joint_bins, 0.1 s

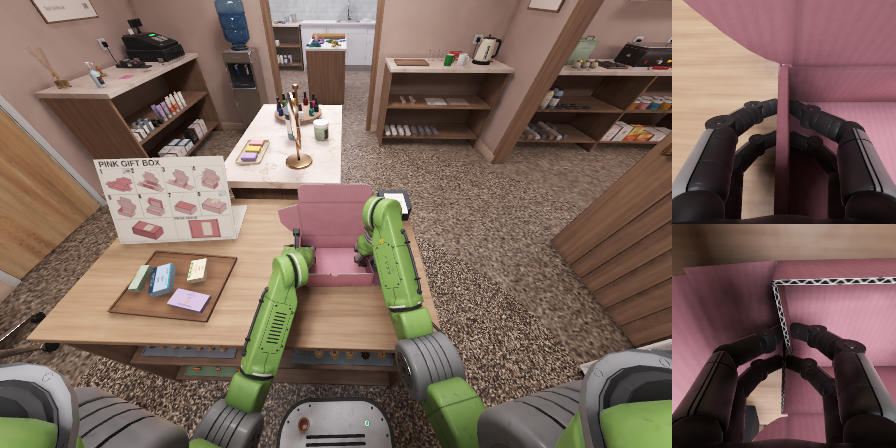R joints -11 -13 72 59 125 139 47, 529 -116 45, 18 0 -98, -1 100 0, 0, tips 18 -2 144, 18 12 145, -18 6 143, -18 -7 143. L joints -18 -27 53 89 139 85 -100, 569 111 36, 72 5 -69, 0 -100 -7, 5, tips 18 11 145, 18 -10 145, -18 -8 143, -18 12 142. Torso joints 611. Base. Camera 112 -1 658, 69 -1 -73, -2 -100 0

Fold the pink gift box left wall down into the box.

128 129 127 127 128 128 128 0 128 128 128 128 128 128 128 128 128 128 128 128 127 127 123 129 129 117 135 0 128 129 128 128 128 128 128 127 128 128 128 128 128 128 128 128
